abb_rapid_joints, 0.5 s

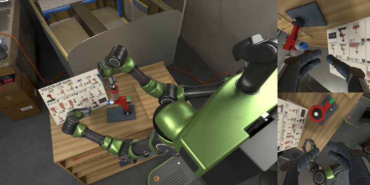R joints -48 59 80 -10 -96 -161, 548 282 1332, 1 13 -99, -90 -44 -7, 18, tips 0 -18 146, 12 17 146, -12 16 146. L joints 39 22 88 42 -72 -153, 628 425 1087, 42 -73 -55, 77 61 -22, 11, tips 0 15 146, 12 -13 146, -12 -13 147. Torso joints 736. Base. Camera -84 457 2066, 52 -32 -79, -53 -85 -1
T_ROB_R: MoveAbsJ [-47.9,58.8,80.3,-10.5,-95.5,-161.2], vmax, fine, tool0;
T_ROB_R: g_MoveTo 18.0;
T_ROB_R: Set_thumb [0.0,-18.4,145.6];
T_ROB_R: Set_index [11.5,16.9,146.5];
T_ROB_R: Set_middle [-11.5,16.4,146.3];
T_ROB_L: MoveAbsJ [39.0,22.0,88.0,42.4,-72.1,-152.6], vmax, fine, tool0;
T_ROB_L: g_MoveTo 10.8;
T_ROB_L: Set_thumb [0.0,14.6,145.6];
T_ROB_L: Set_index [11.5,-13.3,146.4];
T_ROB_L: Set_middle [-11.5,-13.4,146.8];
Set_torso [736.0];
Set_base [0.0,0.0,0.0];

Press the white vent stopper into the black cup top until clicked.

Stop;
